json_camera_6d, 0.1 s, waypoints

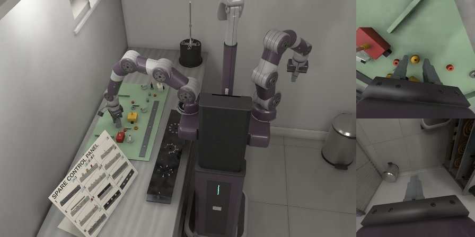R 604 -208 1879, 6 57 82, -99 -9 14, 0. L -353 28 2083, 4 72 69, -52 -58 63, 40. Base. Camera 2309, -3 -72 -69
{"right": {"position": [0.604, -0.208, 1.879], "rotation": [-0.158, 0.817, -0.554, -0.985, -0.094, 0.143], "gripper": 0.000}, "left": {"position": [-0.353, 0.028, 2.083], "rotation": [-0.856, 0.380, -0.350, -0.515, -0.582, 0.630], "gripper": 0.040}, "base": [0.000, 0.000, 0.000]}

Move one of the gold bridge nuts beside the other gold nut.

{"right": {"position": [0.604, -0.209, 1.879], "rotation": [-0.155, 0.821, -0.549, -0.986, -0.092, 0.141], "gripper": 0.000}, "left": {"position": [-0.352, 0.039, 2.094], "rotation": [-0.856, 0.378, -0.352, -0.515, -0.583, 0.628], "gripper": 0.040}, "base": [0.000, 0.000, 0.000]}
